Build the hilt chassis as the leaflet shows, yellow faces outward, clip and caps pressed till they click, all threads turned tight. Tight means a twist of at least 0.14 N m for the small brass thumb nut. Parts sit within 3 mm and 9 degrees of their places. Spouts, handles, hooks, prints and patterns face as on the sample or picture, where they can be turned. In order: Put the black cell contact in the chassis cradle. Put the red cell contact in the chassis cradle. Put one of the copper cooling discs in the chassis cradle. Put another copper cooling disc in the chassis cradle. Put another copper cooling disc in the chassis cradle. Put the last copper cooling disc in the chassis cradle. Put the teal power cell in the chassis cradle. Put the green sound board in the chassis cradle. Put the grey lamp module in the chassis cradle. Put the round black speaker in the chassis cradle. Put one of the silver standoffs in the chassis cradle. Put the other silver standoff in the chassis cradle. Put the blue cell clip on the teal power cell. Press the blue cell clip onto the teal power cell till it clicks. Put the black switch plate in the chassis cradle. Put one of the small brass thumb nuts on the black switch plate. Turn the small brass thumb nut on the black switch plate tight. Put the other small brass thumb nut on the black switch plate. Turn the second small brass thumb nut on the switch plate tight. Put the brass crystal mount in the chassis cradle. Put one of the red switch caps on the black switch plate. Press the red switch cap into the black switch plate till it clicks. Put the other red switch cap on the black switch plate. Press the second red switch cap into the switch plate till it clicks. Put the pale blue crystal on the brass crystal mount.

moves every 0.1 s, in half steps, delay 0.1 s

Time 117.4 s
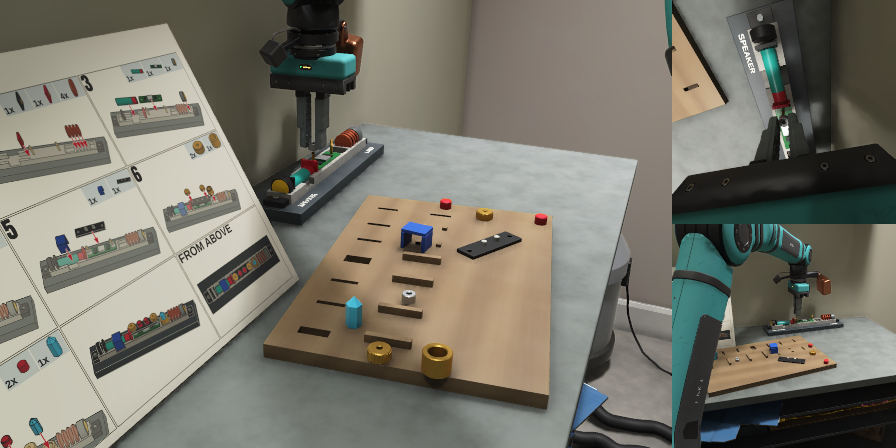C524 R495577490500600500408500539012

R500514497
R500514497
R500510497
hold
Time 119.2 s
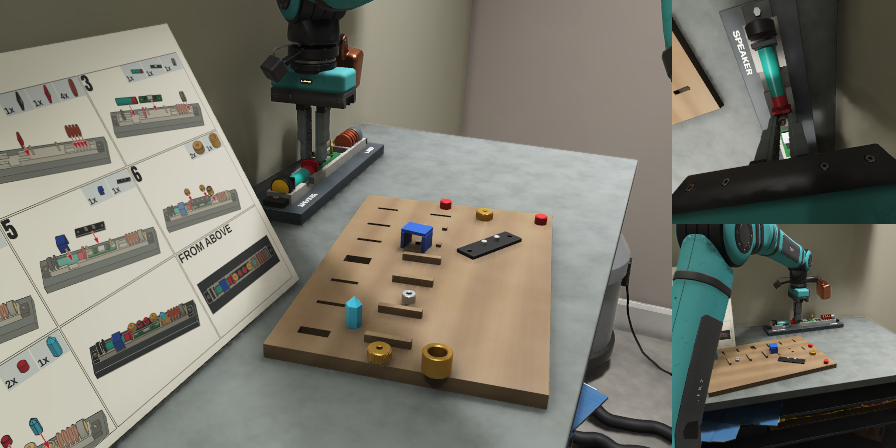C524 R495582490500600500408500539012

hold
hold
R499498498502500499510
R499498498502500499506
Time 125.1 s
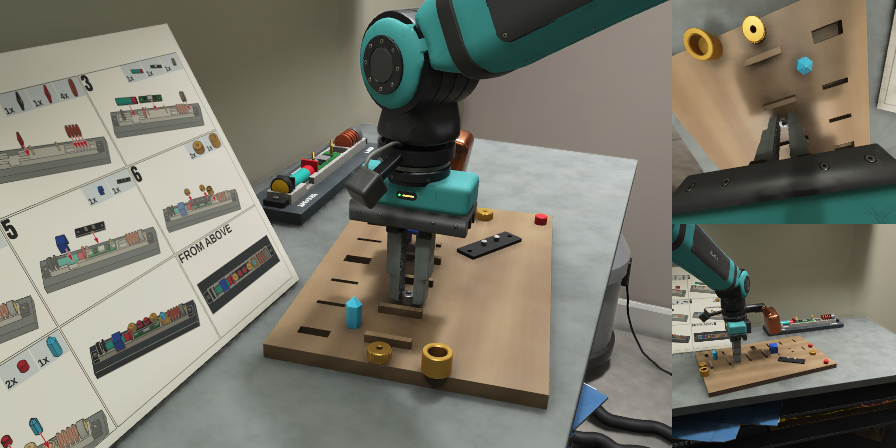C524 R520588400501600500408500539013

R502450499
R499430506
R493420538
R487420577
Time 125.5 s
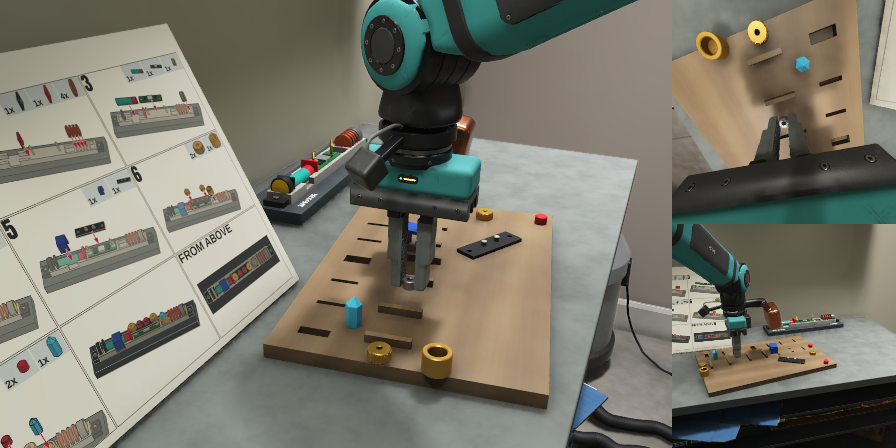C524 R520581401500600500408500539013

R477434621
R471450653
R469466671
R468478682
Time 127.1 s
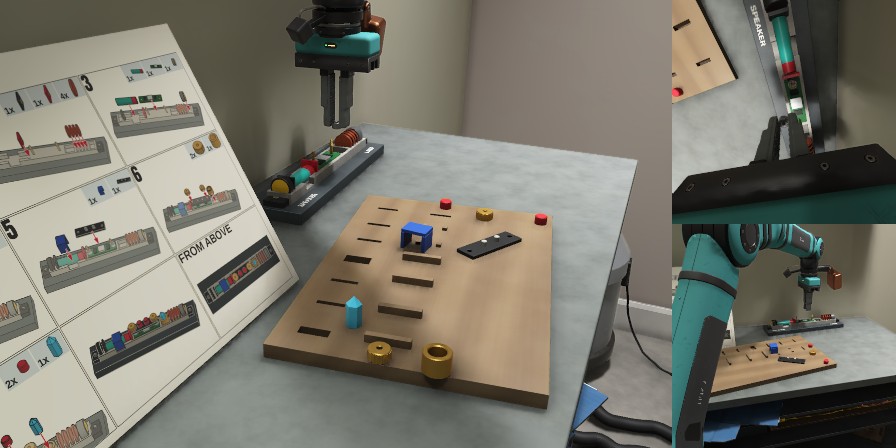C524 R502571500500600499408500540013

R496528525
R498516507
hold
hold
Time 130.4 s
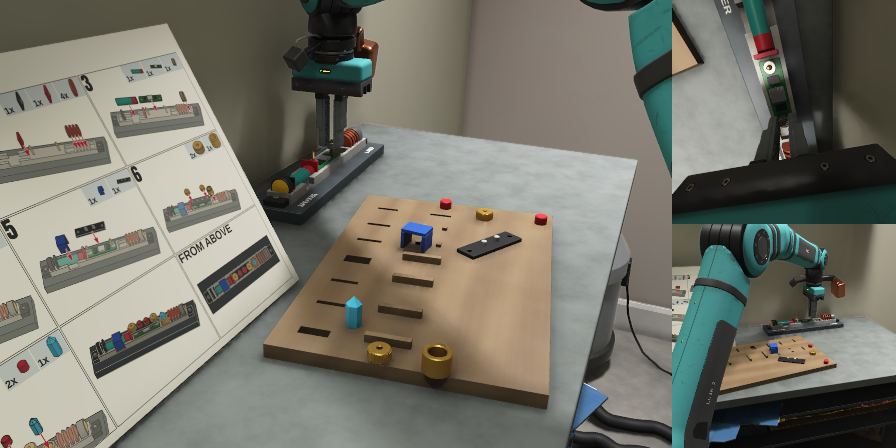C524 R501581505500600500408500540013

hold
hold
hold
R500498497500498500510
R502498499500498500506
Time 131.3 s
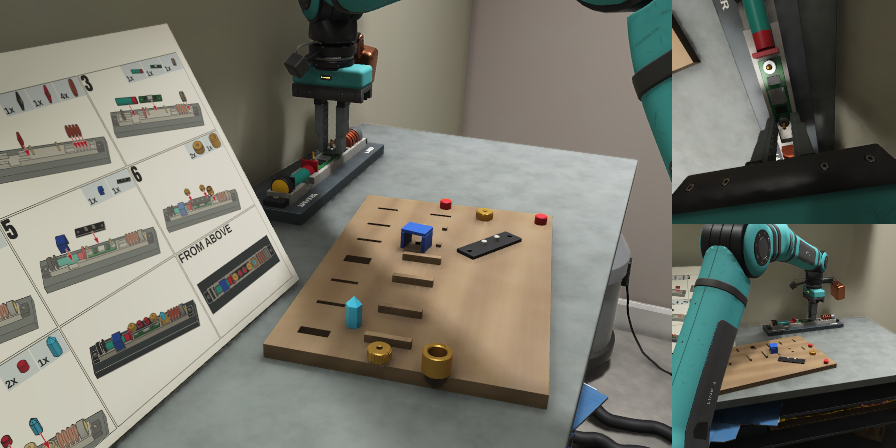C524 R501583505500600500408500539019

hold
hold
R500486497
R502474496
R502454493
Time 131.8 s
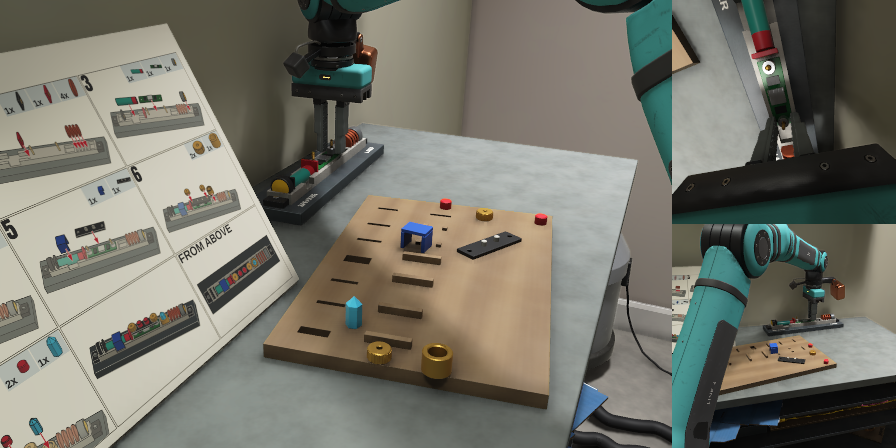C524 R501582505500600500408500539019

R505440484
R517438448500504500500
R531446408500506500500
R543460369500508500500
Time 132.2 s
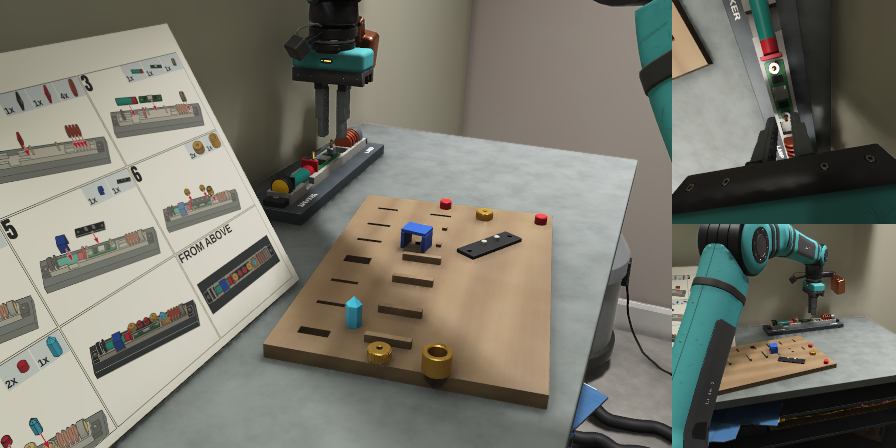C524 R502575502500600500408500540019

R552474345500508500519
R557488334500508500500
R559498330500508500500
R559504327500508500500
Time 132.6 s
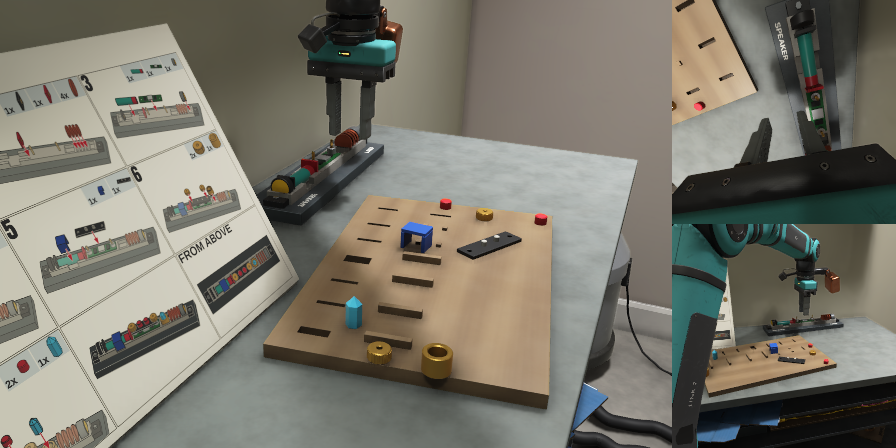C524 R510571479500600500410500544038

R559510327500510500500
R558516329
R556522333499508498500
R552528348499508498500
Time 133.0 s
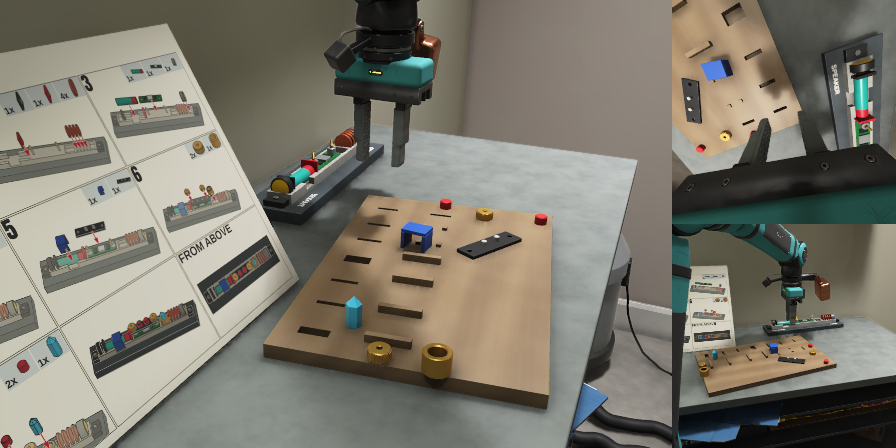C524 R518573453499600501412499548038

R545532368
R533536406
R519538441
R509530471
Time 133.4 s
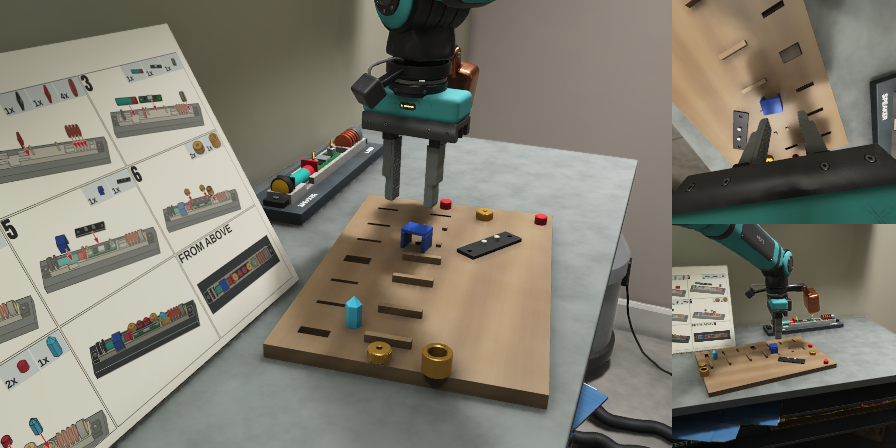C524 R525578434500600501414500551038

hold
hold
hold
hold
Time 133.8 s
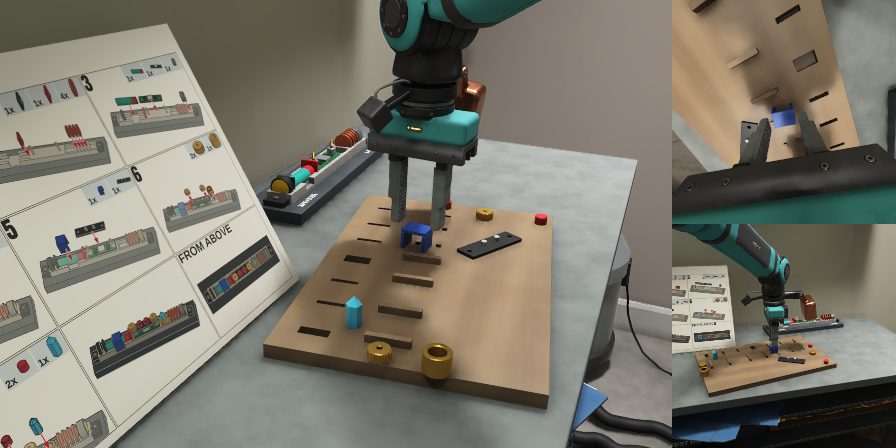C524 R526581432500600500414500551038

R500506497500502500500
R500514497
R500522497
R500522497
R500516497
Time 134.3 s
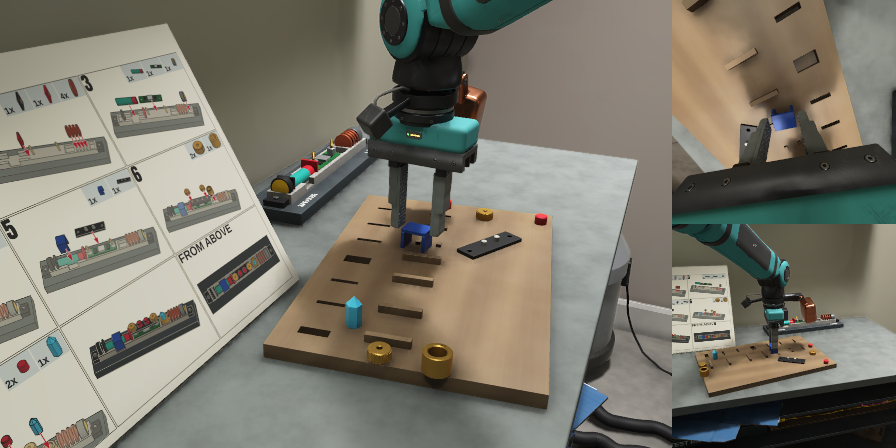C524 R525584432500600500414500551038

hold
hold
hold
R500498497500500500483
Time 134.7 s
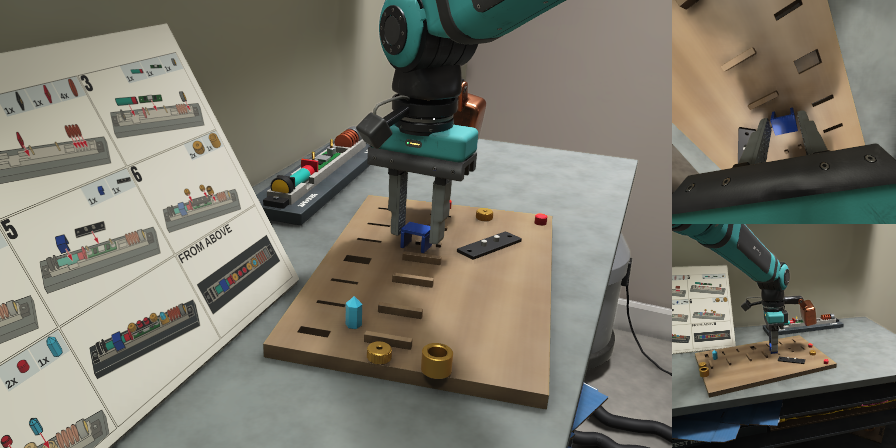C524 R526585432500600500414500551038

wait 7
R500500500
hold
hold
R502488499
R500474497
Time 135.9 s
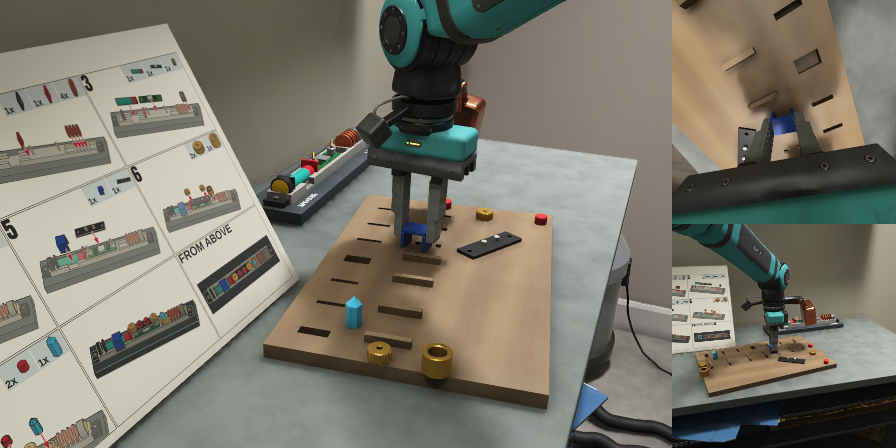C524 R525585432500600500414500551029

R500450500
R493432508
R467424536500496500500
R439426572500494500500
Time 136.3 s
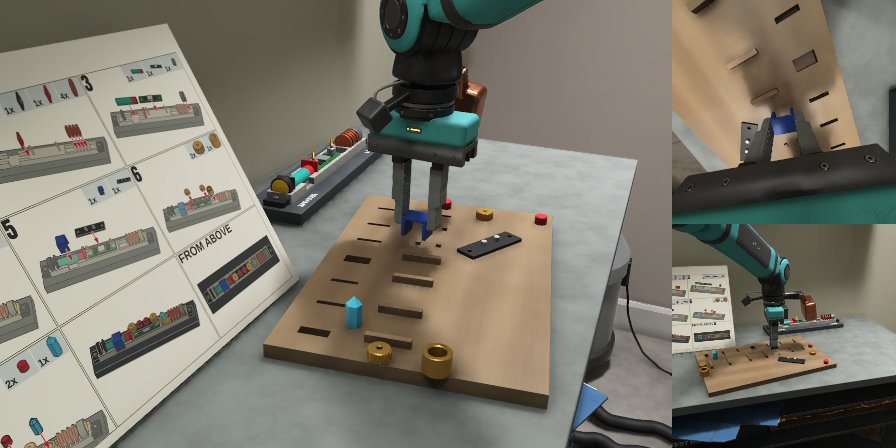C524 R525579433500600500414500551029

R412444607500490500500
R396462629500488500500
R387476640501488502500
R384486642501488502500
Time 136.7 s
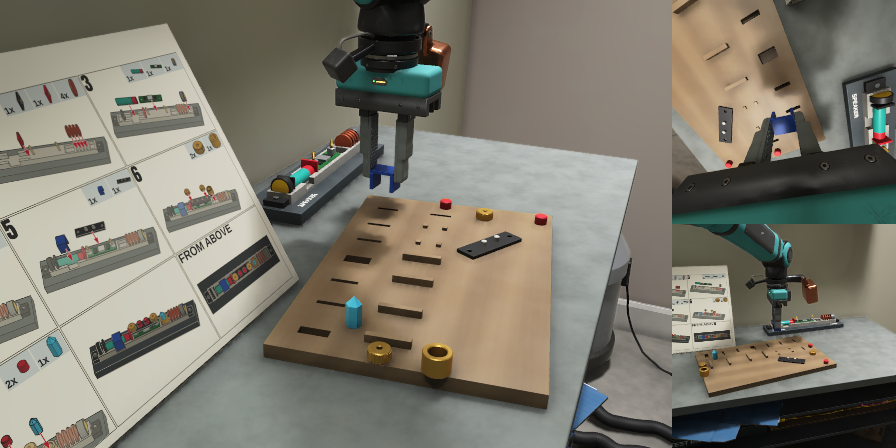C524 R513570448501600500412501547029

R384496640501488502500
R393506631501488502500
R413524604
R438540575501494502500
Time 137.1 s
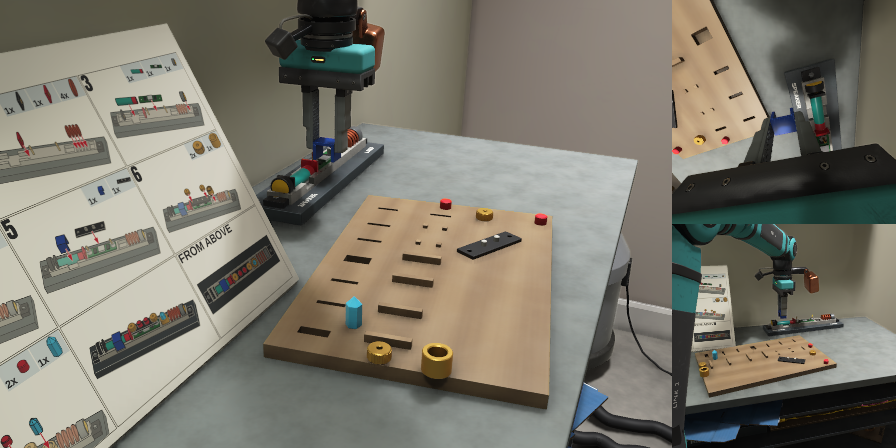C524 R495570470500600500409500541029

R465550540
R484550519
R495536506
hold
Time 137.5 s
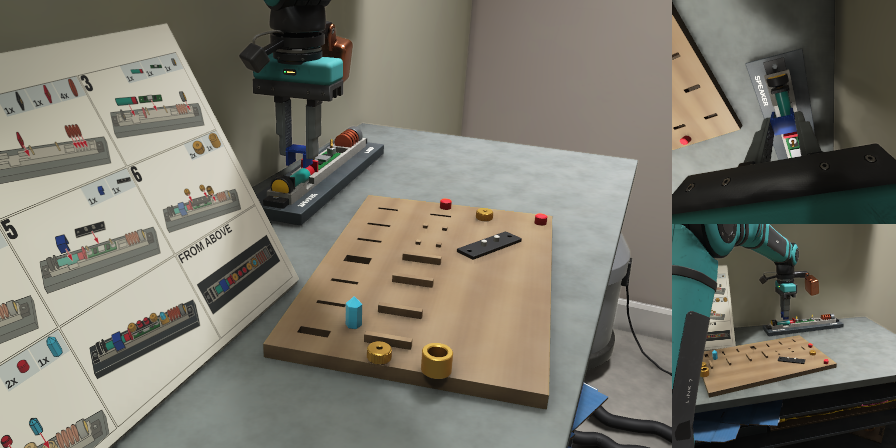C524 R490577477500600500408500539029

hold
hold
hold
R499500498
R499504498
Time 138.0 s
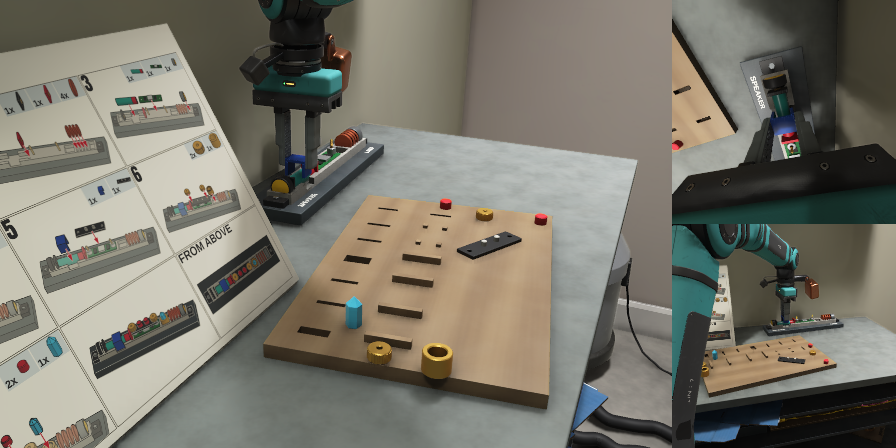C524 R490579477500600500408500539029

R499506498
R500506497
R500500497
R500496497
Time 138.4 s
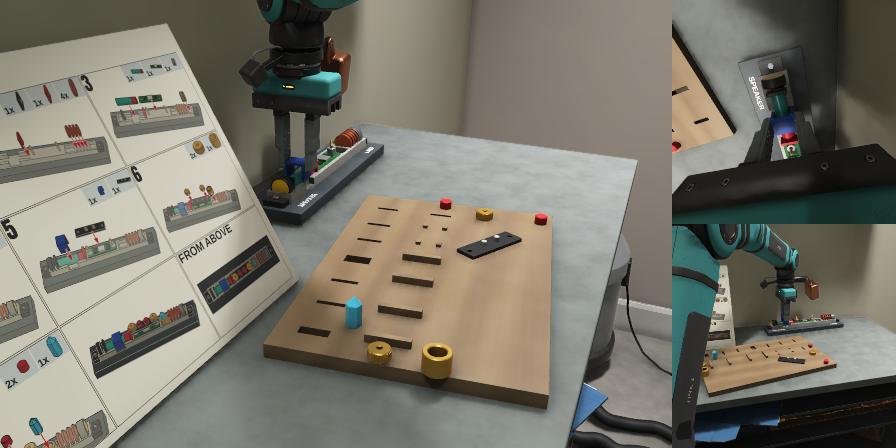C524 R489581478500600500408500539029

hold
R500498497
R500502497
R500506497
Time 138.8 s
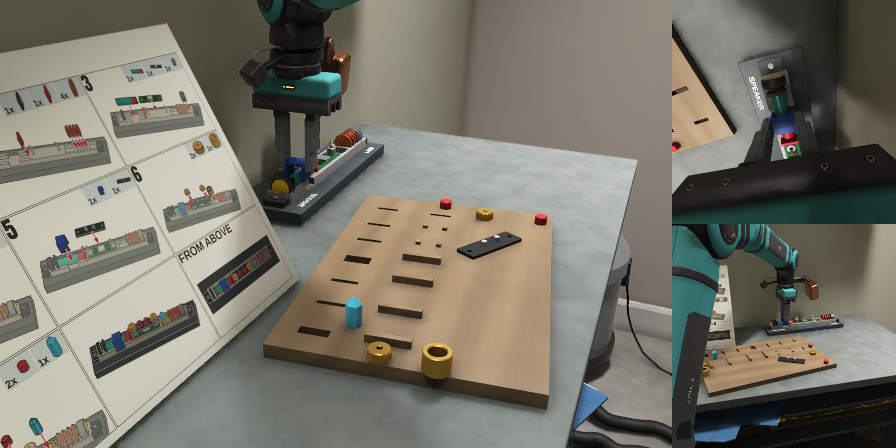C524 R489580478500600500408500539029

R500510497
R500514497
R500512497
hold
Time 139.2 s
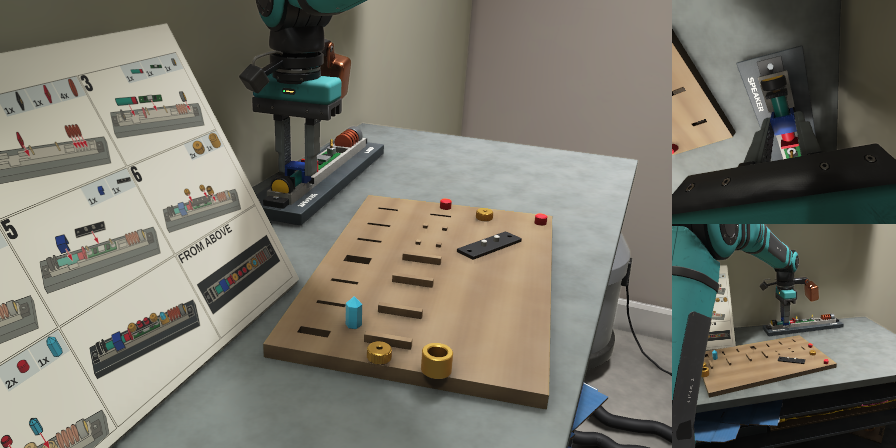C524 R489583477500600500408500539029

hold
hold
R500500497500500500510
R500500497500500500507
hold
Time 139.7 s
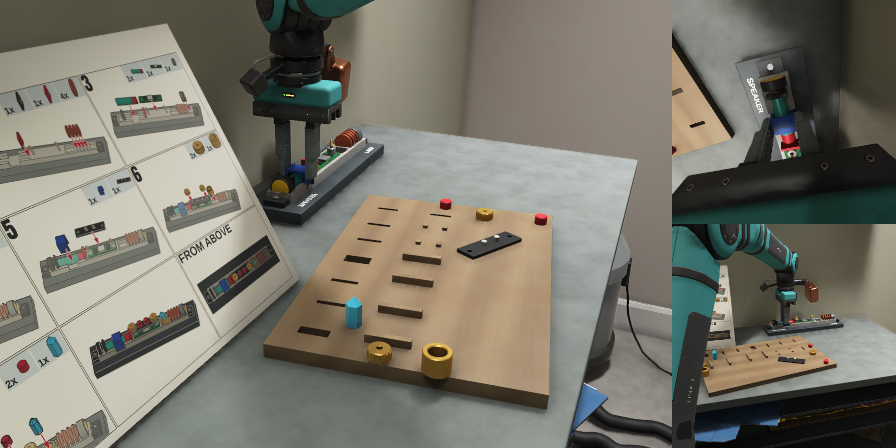C524 R489583477500600500408500539039

hold
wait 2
R500488500
R500480500
R500472500
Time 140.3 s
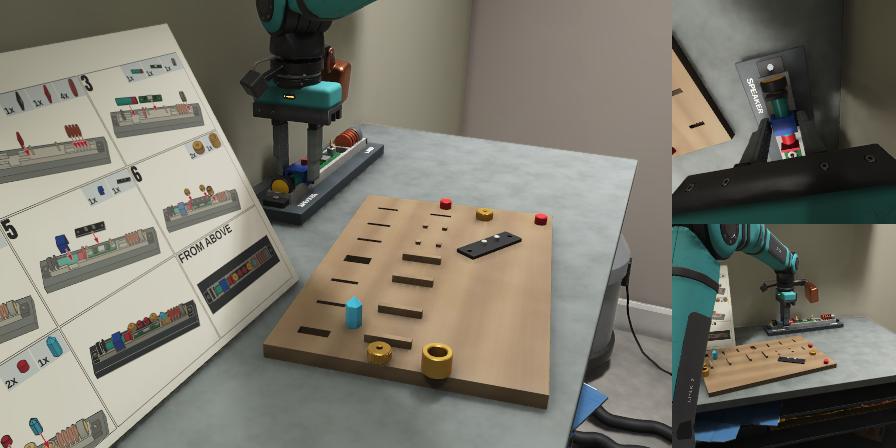C524 R489583477500600500408500539036

R500472497
R500478497
hold
hold
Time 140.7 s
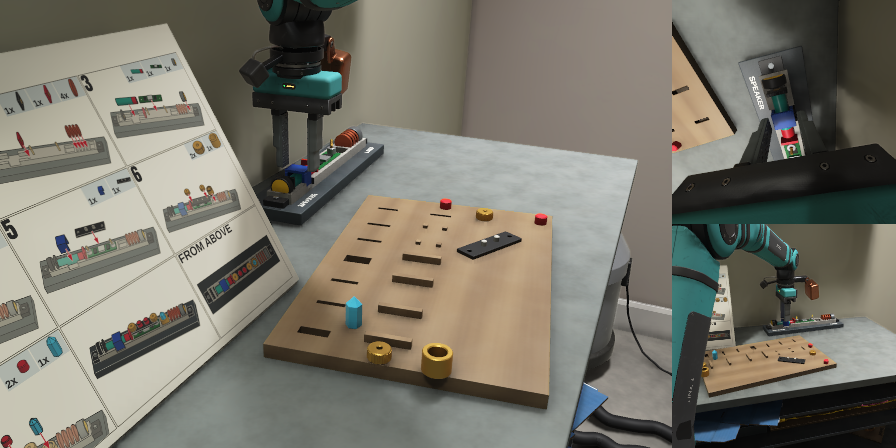C524 R489579478500600500408500539036

hold
R500496497502500499464
hold
hold
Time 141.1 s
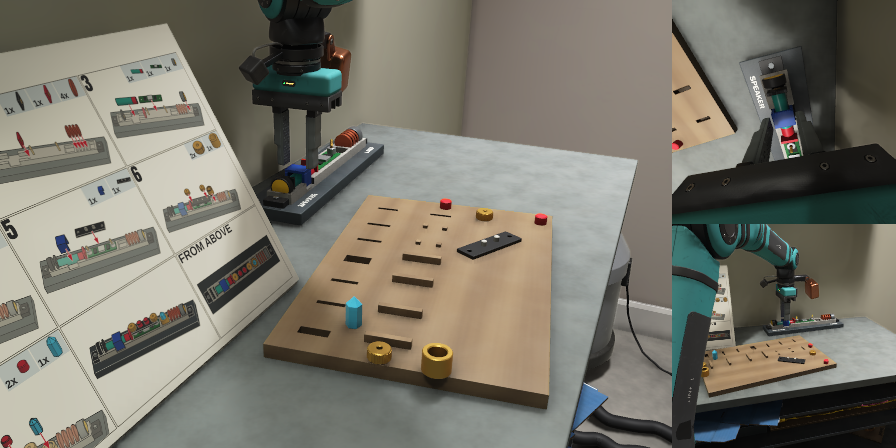C524 R489579478500600500408500539010

hold
R499502498
R499506498
R500512497
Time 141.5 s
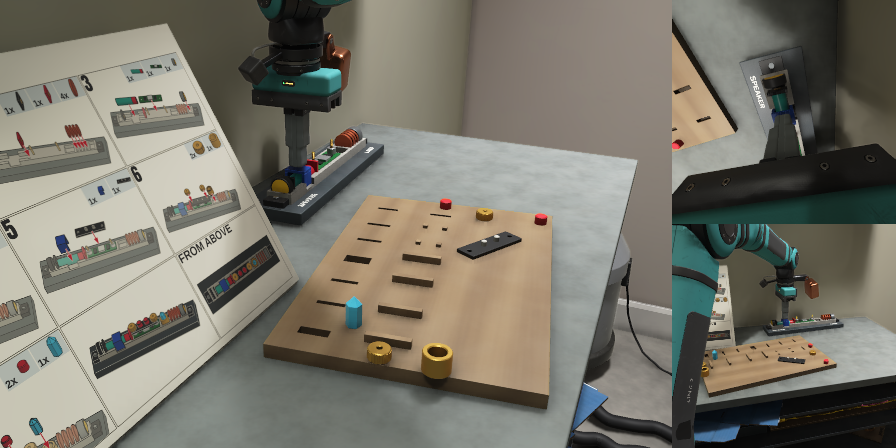C524 R489579478500600500408500539000

R500516497
R502518499
R502526499
R502532499
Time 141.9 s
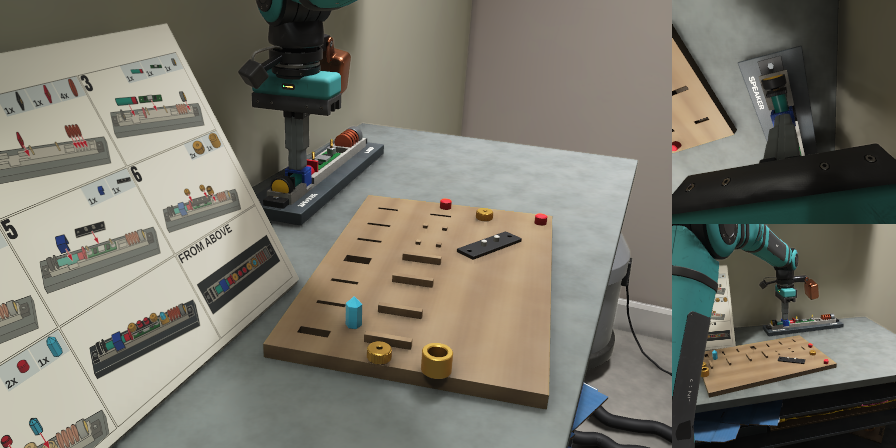C524 R489580478500600501408500539000

R502538499
R500540497
hold
hold
R500540497
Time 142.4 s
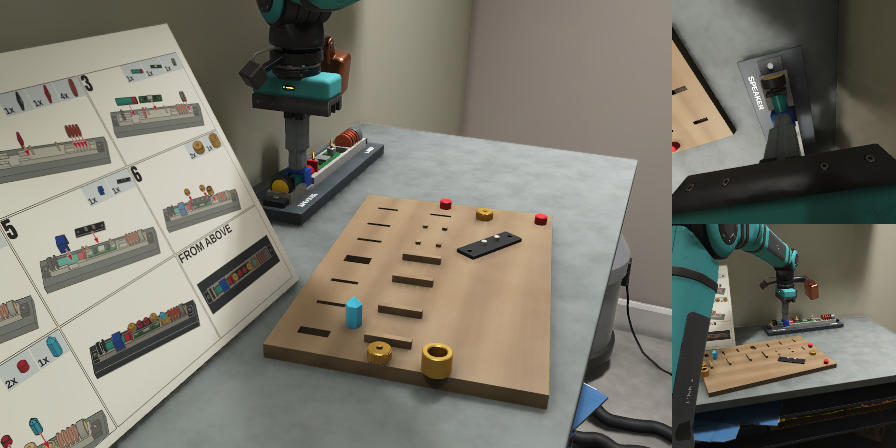C524 R489580478500600501408499539000

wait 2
R500528497
R500516497
R500502497
R500488497
R504470495
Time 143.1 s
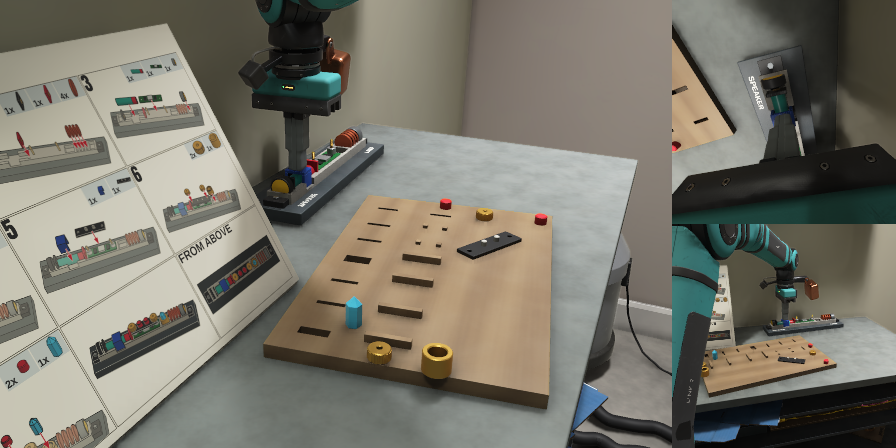C524 R489580478500600500408500539000

R510454490501502502500
R538442470501510502500
R569446445500518500500
R602462420500528500500
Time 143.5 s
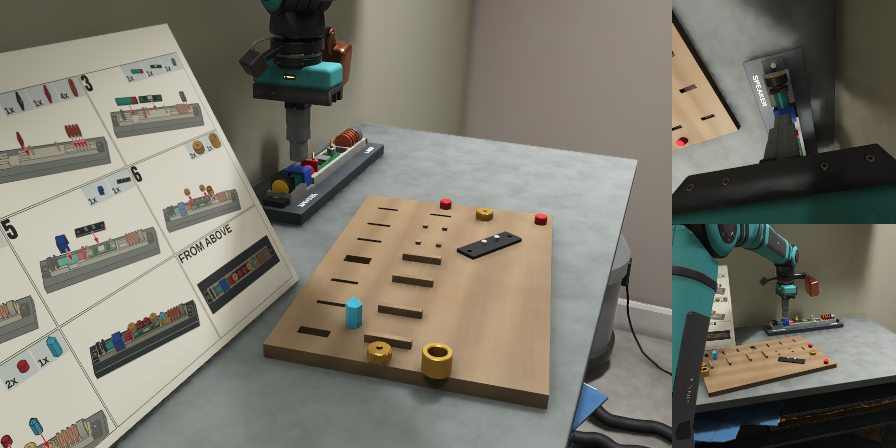C524 R492575476500600500409500541000

R627476399500534500534
R642490389500538500500
R648498381500540500500
R650508380500542500500
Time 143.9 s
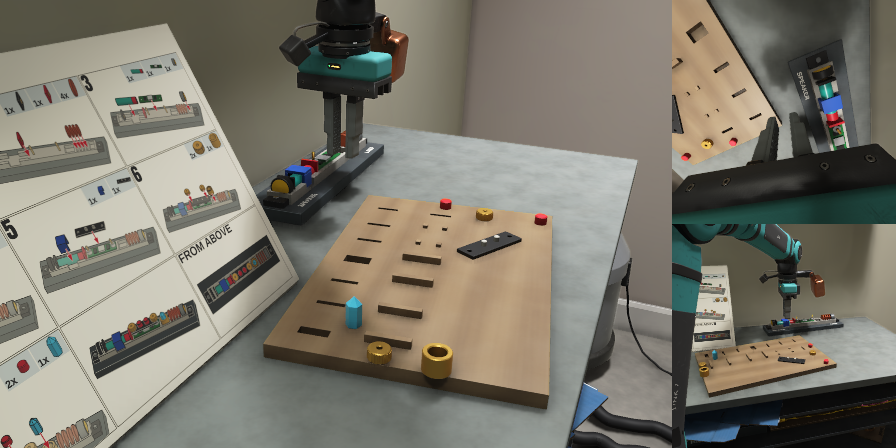C524 R510571461500600500418499557034

R650514380499542498500
R648522384499540498500
R640528390499536498500
R617538406499530498500
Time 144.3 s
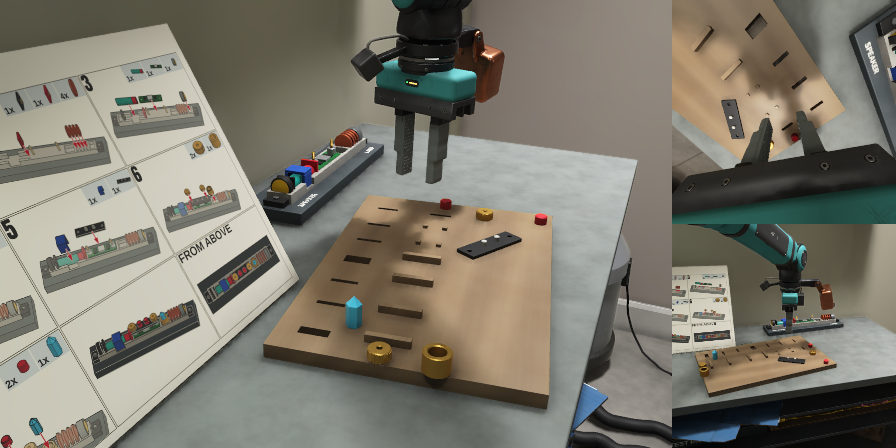C524 R533574444499600500432499573034

R590546427499522498500
R556552454
R529550476
R512536489502502499500
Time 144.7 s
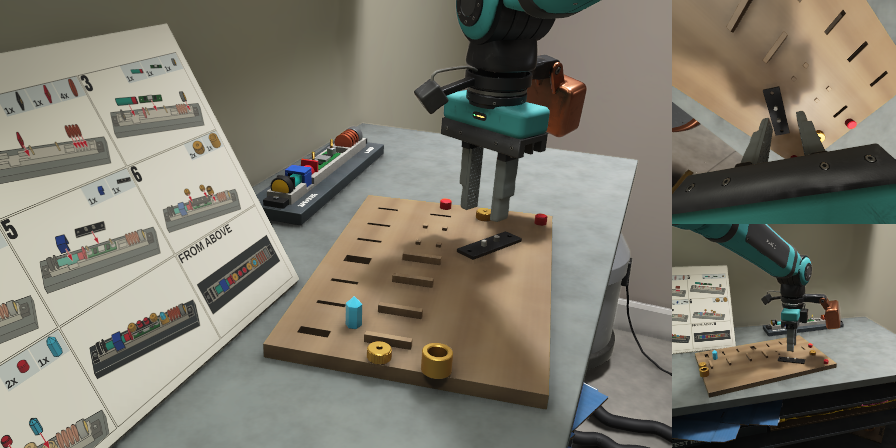C524 R546581433500600500441500581034

hold
hold
hold
hold
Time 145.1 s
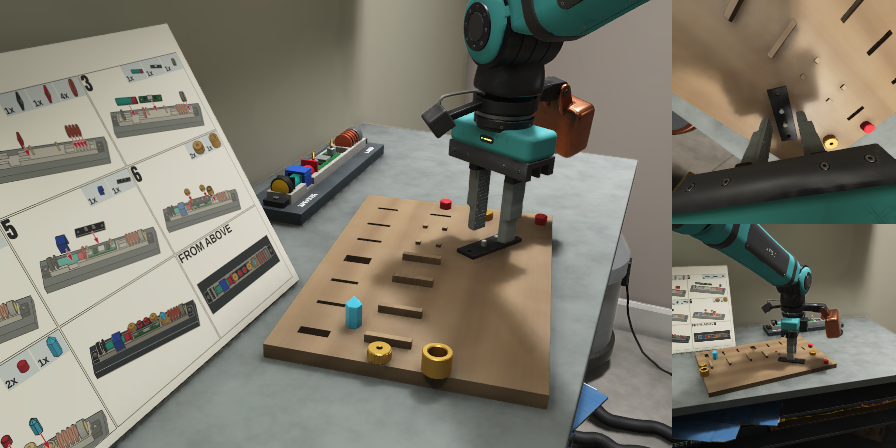C524 R547585432500600500441500581034

R500506497
R500514497
R500520497
R500522500
R500516500
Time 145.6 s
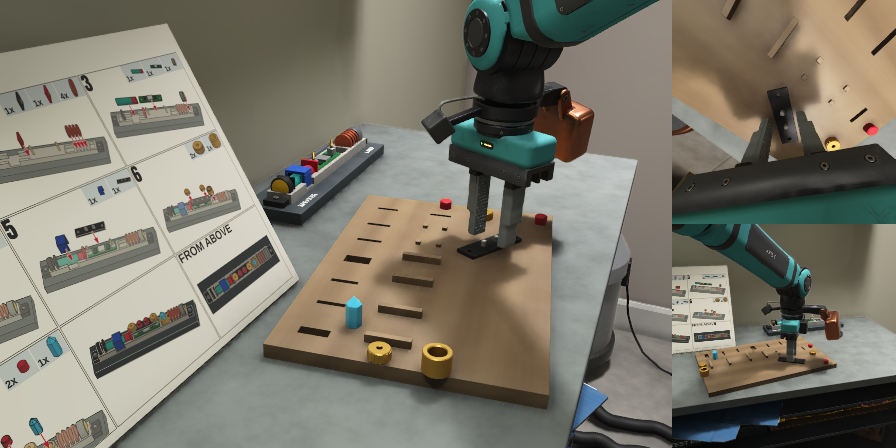C524 R547587432500600500441500581034

hold
hold
R500498497500502500486
hold
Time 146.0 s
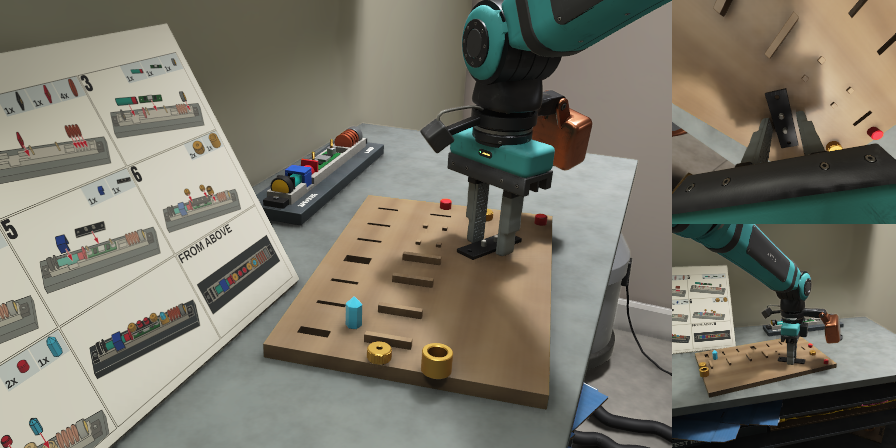C524 R547589432500600500441500581034

hold
R500498497500500500500
hold
R500498497500500500495
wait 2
R500488497
R500476497
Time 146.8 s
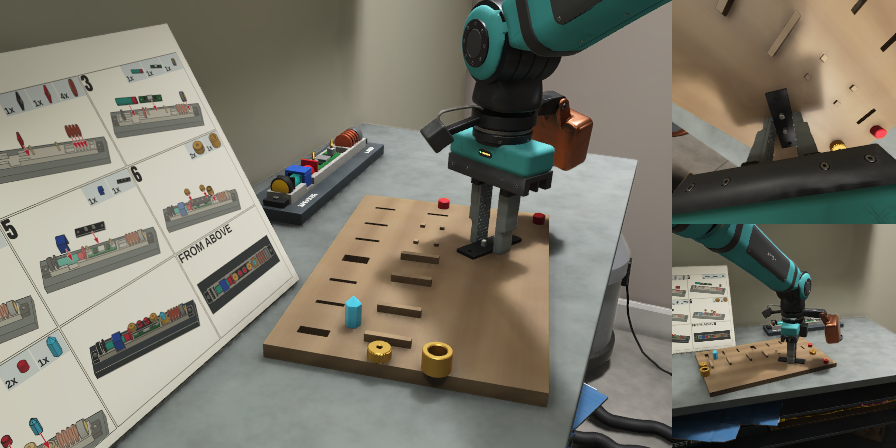C524 R547589432500600500442500581025

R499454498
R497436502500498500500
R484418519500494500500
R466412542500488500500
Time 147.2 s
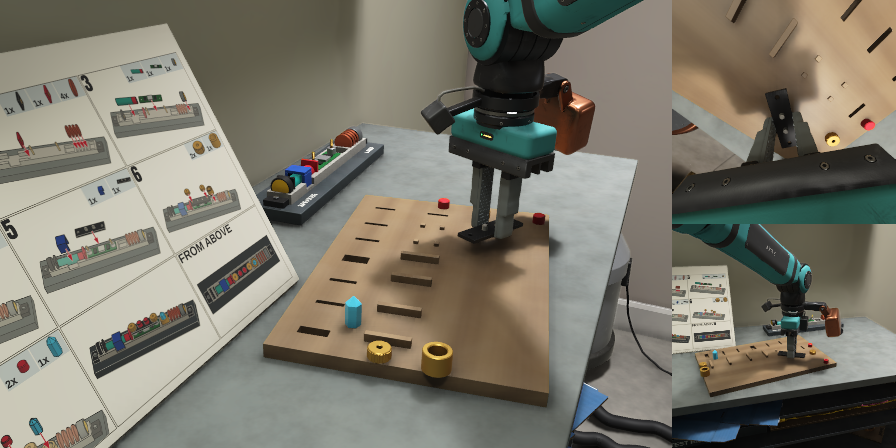C524 R547581433500600500441500581025

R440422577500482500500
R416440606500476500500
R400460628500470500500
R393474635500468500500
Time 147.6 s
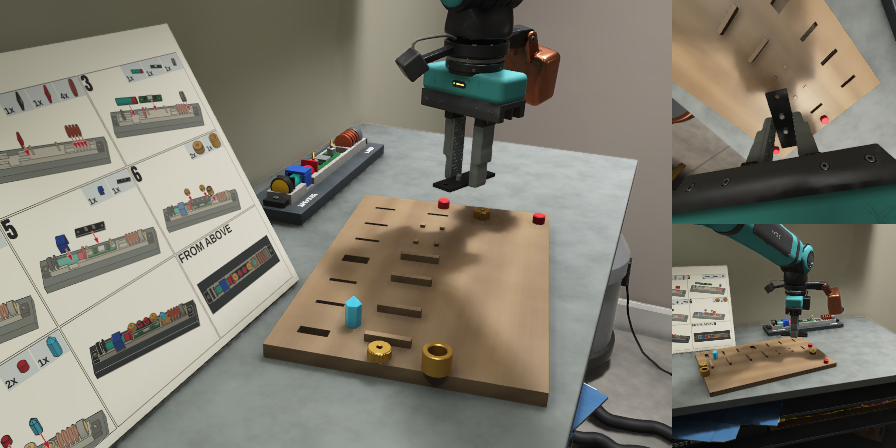C524 R536571447501600500433500574025

R391482639501466502500
R390488640501464502500
R390492640501464502500
R390498640501464502500
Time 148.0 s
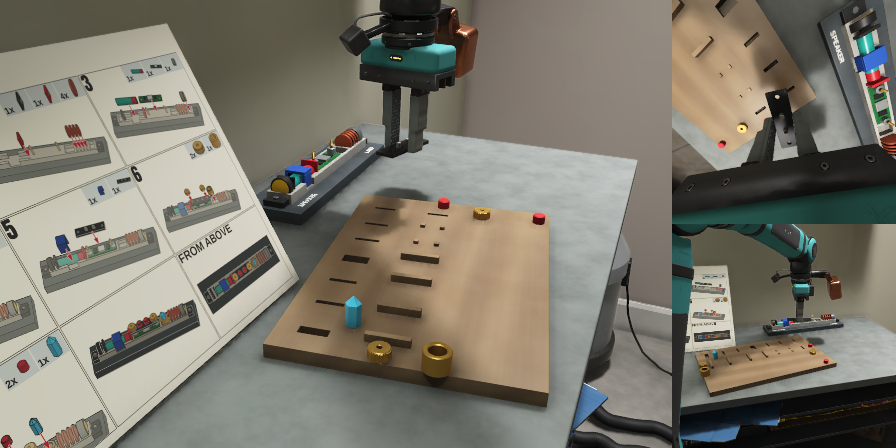C524 R520568468501600500420501560025

R390504638501466502500
R395510634501468502500
R411520615501472502500
R427528593501478502500
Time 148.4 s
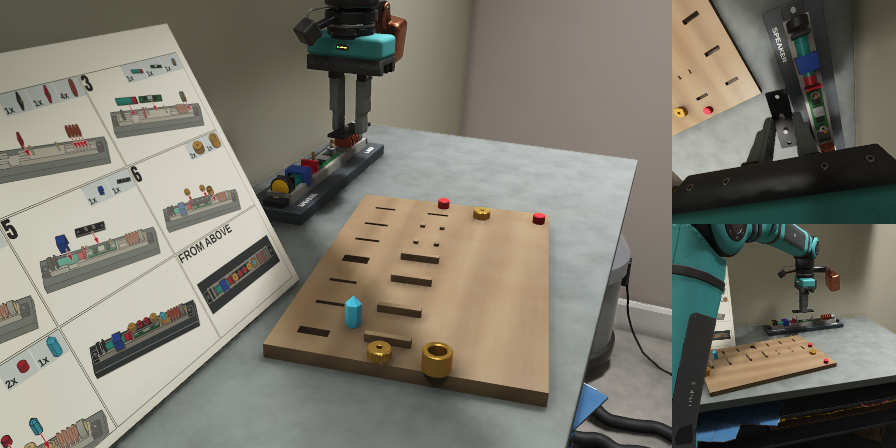C524 R504570490500600500411501545025

R454536559
R474538532
R488530511
hold
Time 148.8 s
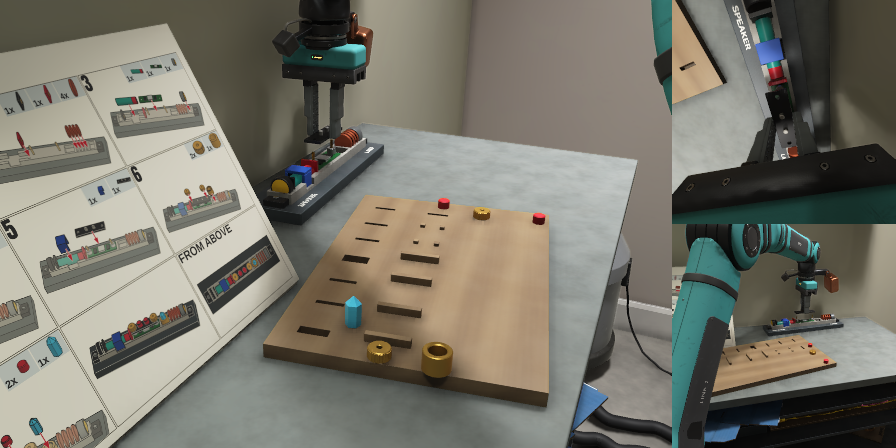C524 R498576497500600500408500540025

R499506498
hold
hold
hold
R500500497500498500500
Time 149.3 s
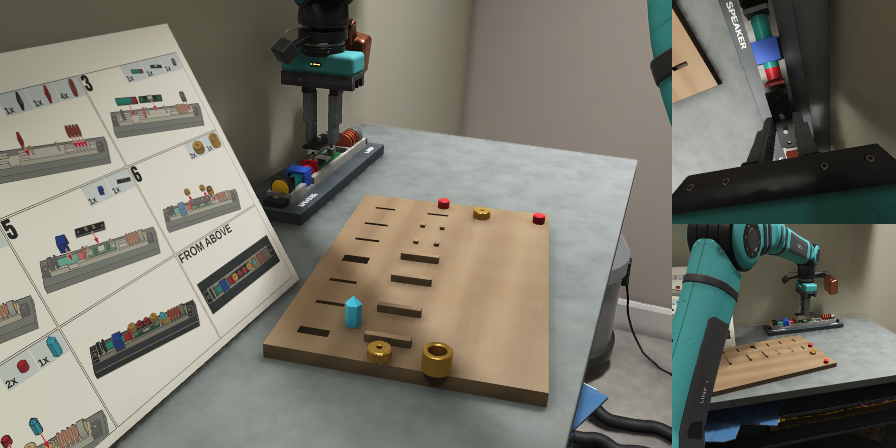C524 R498577497500600500408500540025

R500502497
R500504497
R502506499
R502510499
R500514497
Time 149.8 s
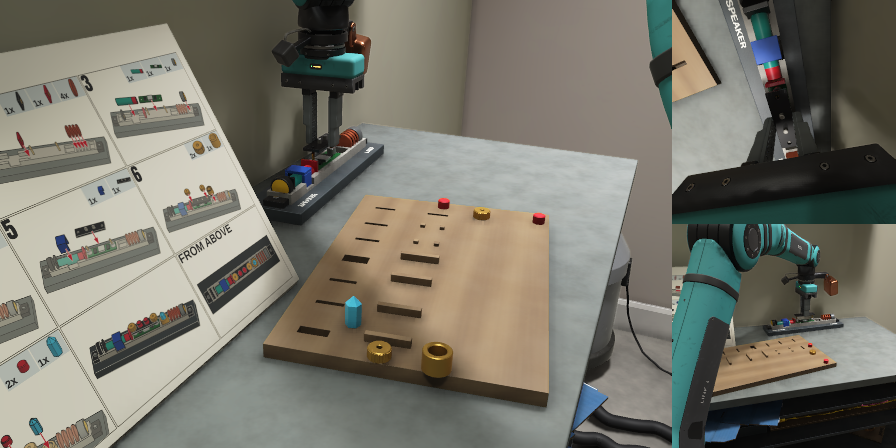C524 R498578497500600500408500539025

R500514497
R500510497
R500506497
hold
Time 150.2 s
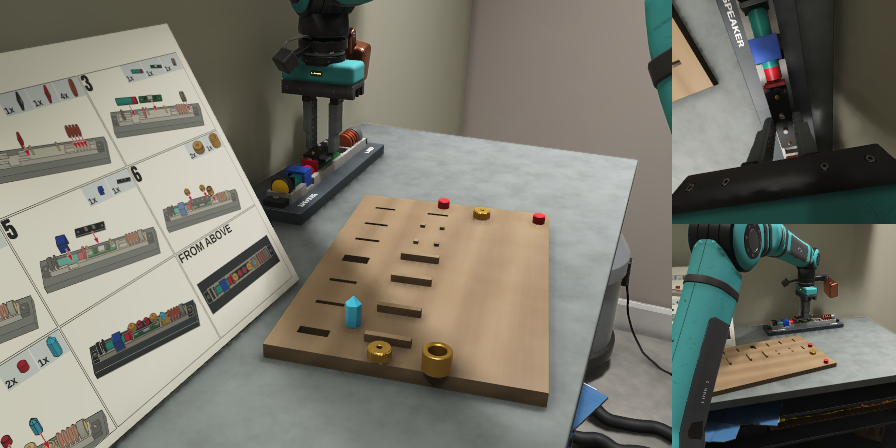C524 R498580497500600500408500539025

hold
R499498498
R499500498
hold
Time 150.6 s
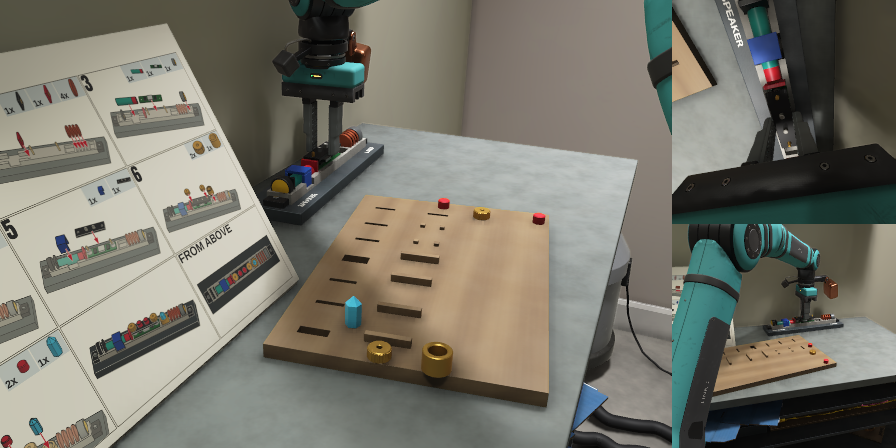C524 R498581497500600500408500539025

R500500497
hold
hold
R500498497500500500510
R500498497500500500507
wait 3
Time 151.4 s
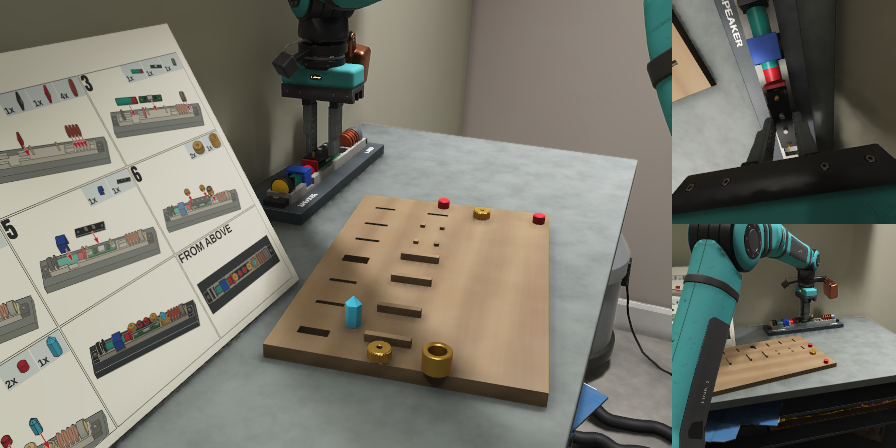C524 R498581497500600500408500539025

hold
hold
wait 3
R500486497
R502472496
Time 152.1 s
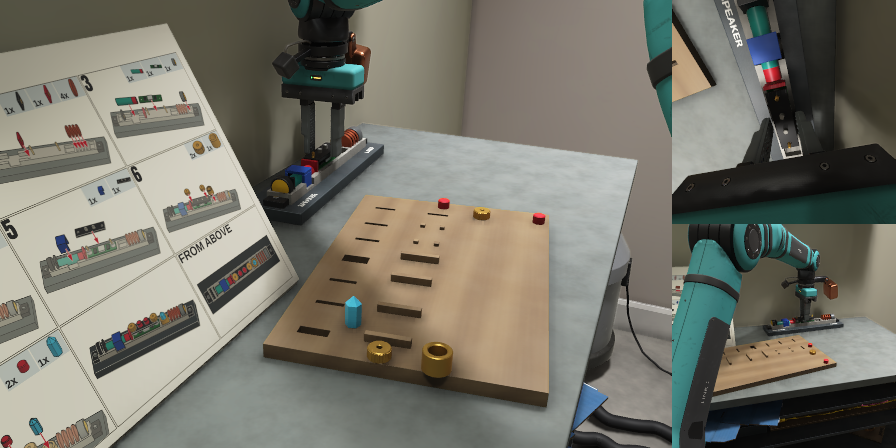C524 R498581497500600500408500539032

R508454491502494499500
R520444480502484499500
R548448457500454500500
R577458433500424500500
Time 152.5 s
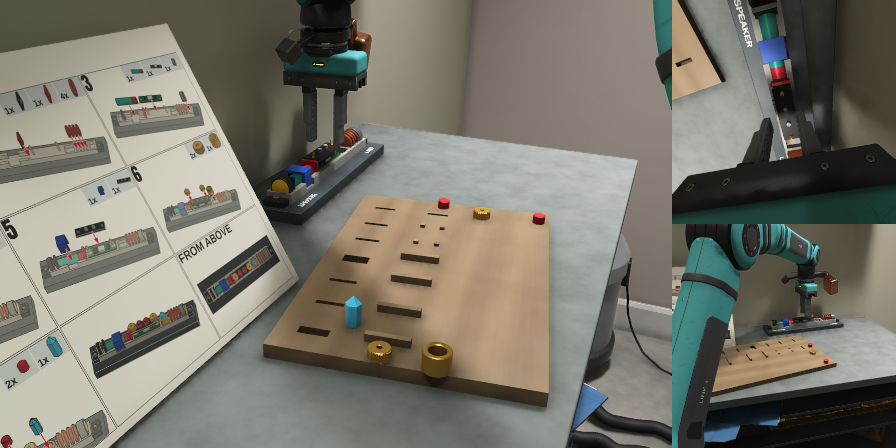C524 R500575495500600500405500532032

R602472413500398500500
R618484401500384500497
R626496395500372500500
R630504390499364498500
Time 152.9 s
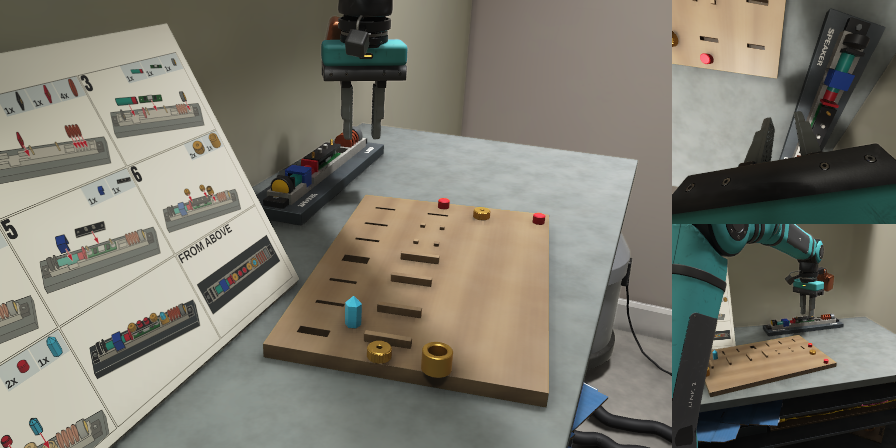C524 R517572482500600500403500476029

R630510390500362500500
R627514392500364500500
R624520394500372500500
R617526399499384498500
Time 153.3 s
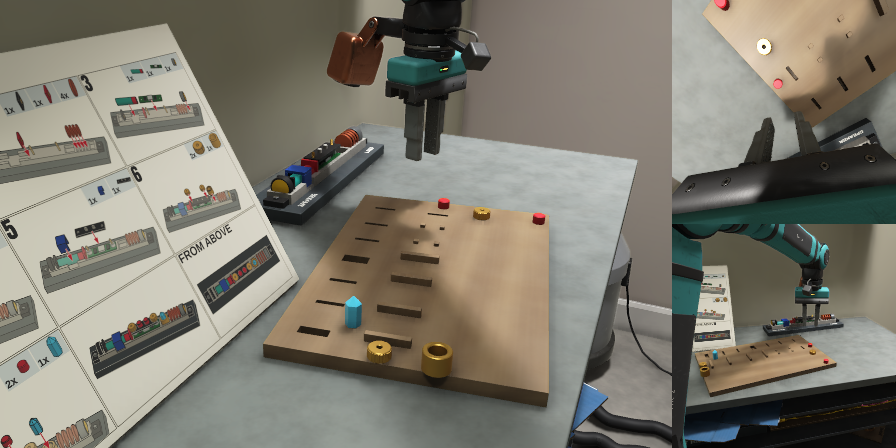C524 R536574465500600501443500418029

R599536415499406498500
R574544436499428498500
R545550460499456498500
R522548479
